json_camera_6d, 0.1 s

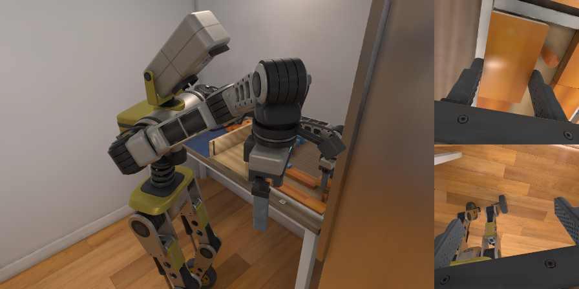R 92 95 471, 4 87 50, -40 47 -79, 110. L 442 146 1074, 4 86 51, -75 36 -55, 55. Base. Camera 748, -4 -86 -50
{"right": {"position": [0.092, 0.095, 0.471], "rotation": [0.916, 0.172, -0.361, -0.399, 0.471, -0.787], "gripper": 0.110}, "left": {"position": [0.442, 0.146, 1.074], "rotation": [0.660, 0.360, -0.659, -0.750, 0.360, -0.554], "gripper": 0.055}, "base": [0.000, 0.000, 0.000]}

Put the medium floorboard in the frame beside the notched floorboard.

{"right": {"position": [0.092, 0.095, 0.471], "rotation": [0.916, 0.172, -0.361, -0.399, 0.472, -0.787], "gripper": 0.110}, "left": {"position": [0.443, 0.151, 1.077], "rotation": [0.663, 0.356, -0.659, -0.747, 0.362, -0.557], "gripper": 0.045}, "base": [0.000, 0.000, 0.000]}
